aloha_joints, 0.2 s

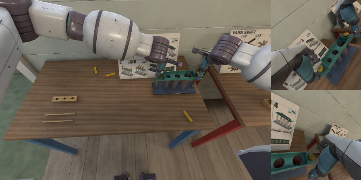R joints 53 73 -56 124 37 -87 85, 570 -416 190, -1 -3 -100, 81 -59 1, 64, tips 21 0 153, 22 115 157, 8 54 93. L joints 101 17 -109 111 46 -65 85, 586 -167 188, 3 2 -100, -91 40 -2, 41, tips 22 -30 153, 37 -97 155, 9 -86 154. Torso joints 565. Base. Head -3 55. Camera 106 -5 694, 57 -3 -82, -5 -100 0
[1.757, 0.290, -1.903, 1.929, 0.797, -1.140, 1.482, 0.35, 0.022, -0.030, 0.153, 0.037, -0.097, 0.155, 0.009, -0.086, 0.154, 0.916, 1.271, -0.974, 2.166, 0.642, -1.510, 1.481, 0.54, 0.021, 0.000, 0.153, 0.022, 0.115, 0.157, 0.008, 0.054, 0.093, 0.565, 0.000, 0.000, 0.000, -0.053, 0.961]

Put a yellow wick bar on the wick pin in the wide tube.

[1.815, 0.298, -1.922, 1.973, 0.827, -1.171, 1.389, 0.31, 0.022, -0.030, 0.153, 0.034, -0.087, 0.155, 0.008, -0.086, 0.154, 0.898, 1.330, -0.978, 2.219, 0.655, -1.404, 1.365, 0.45, 0.021, 0.010, 0.153, 0.022, 0.113, 0.154, 0.008, 0.055, 0.093, 0.564, 0.000, 0.000, 0.000, -0.053, 0.960]
